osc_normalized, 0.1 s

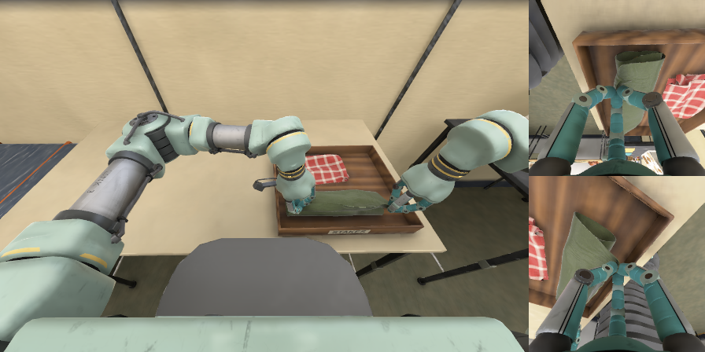R 352 -366 101, 1 11 -99, -100 1 -1, 0, tips 0 -8 148, 4 6 147, -6 6 149. L 364 -104 92, 0 -26 -97, 87 48 -13, 0, tips 0 9 147, 7 -6 148, -2 -2 146. Base. Head 0 50. Camera 102 -3 532, 64 0 -77, 0 -100 0

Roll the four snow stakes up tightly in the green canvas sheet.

[-0.014, 0.000, -0.024, 0.000, 0.000, 0.000, 0.91, 0.000, 0.000, 0.000, 0.000, 0.000, 0.000, 0.000, 0.000, 0.000, -0.006, 0.005, -0.023, 0.000, 0.000, 0.000, 0.98, 0.000, 0.000, 0.000, 0.000, 0.000, 0.000, 0.000, 0.000, 0.000, 0.000, 0.000, 0.000, 0.000, 0.000]
